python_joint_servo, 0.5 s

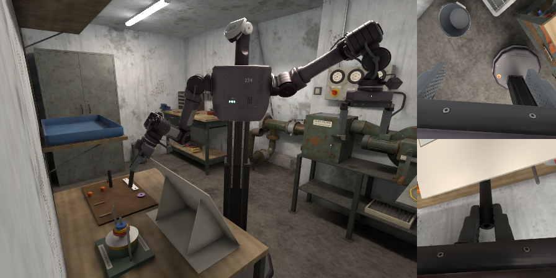R joints -8 18 24 120 -59 -97 102, 419 -445 1067, 27 -53 -80, 89 46 -1, 17. L joints 142 48 -141 89 -84 32 117, 499 376 1266, 0 0 -100, 0 -100 0, 110. Torso joints 901. Base. Camera 1223 -33 1410, -96 -11 -25, -12 99 0
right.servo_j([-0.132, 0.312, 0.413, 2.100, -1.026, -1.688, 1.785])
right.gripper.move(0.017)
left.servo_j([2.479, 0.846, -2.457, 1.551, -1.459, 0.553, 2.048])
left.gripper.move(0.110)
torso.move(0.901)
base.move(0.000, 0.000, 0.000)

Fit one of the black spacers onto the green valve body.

right.servo_j([0.335, 0.299, 0.305, 1.640, -0.895, -1.842, 1.753])
right.gripper.move(0.000)
left.servo_j([2.485, 0.852, -2.457, 1.560, -1.462, 0.550, 2.051])
